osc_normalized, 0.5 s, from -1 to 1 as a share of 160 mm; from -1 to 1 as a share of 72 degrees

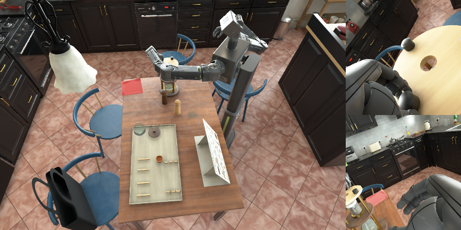R 302 -343 447, 8 86 -50, 100 -9 0, 27, tips 13 20 105, 18 59 106, 3 59 106, -11 60 102, -23 61 92. L 579 124 346, 0 0 -100, -7 100 0, 19, tips 13 -22 104, 20 -55 106, 5 -52 105, -8 -35 49, -18 -34 44. Base. Camera -268 1220 1516, 32 -49 -81, -84 -55 0

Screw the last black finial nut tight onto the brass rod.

[-0.002, 0.000, 0.001, 0.000, 0.000, 0.000, 0.33, 0.000, 0.000, 0.000, 0.000, 0.000, 0.000, 0.000, 0.000, 0.000, 0.000, 0.000, 0.000, 0.000, 0.000, 0.000, -0.001, 0.000, 0.001, 0.001, -0.001, 0.048, 0.55, -0.001, 0.009, 0.001, 0.002, -0.022, 0.006, 0.000, 0.000, 0.000, 0.000, 0.005, 0.016, -0.001, 0.004, 0.006, 0.000, 0.000, 0.000]
